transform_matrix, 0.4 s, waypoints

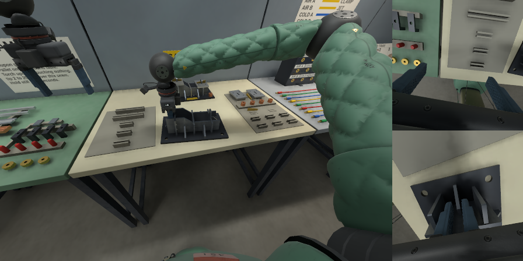R 600 23 48, 0 0 -100, 100 -4 0, 17. L 572 312 213, 0 0 -100, -4 -100 0, 110. Camera 144 -10 389, 73 -12 -67, -16 -99 0
right matrix: 0.036 0.999 -0.001 0.600 0.999 -0.036 -0.004 0.023 -0.004 -0.001 -1.000 0.048; gripper: 0.017
left matrix: 0.999 -0.045 -0.001 0.572 -0.045 -0.999 0.000 0.312 -0.001 0.000 -1.000 0.213; gripper: 0.110

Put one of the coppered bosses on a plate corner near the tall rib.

right matrix: 0.036 0.999 0.000 0.600 0.999 -0.036 -0.004 0.023 -0.004 0.001 -1.000 0.128
left matrix: 0.999 -0.045 -0.001 0.572 -0.045 -0.999 0.001 0.312 -0.001 -0.001 -1.000 0.213
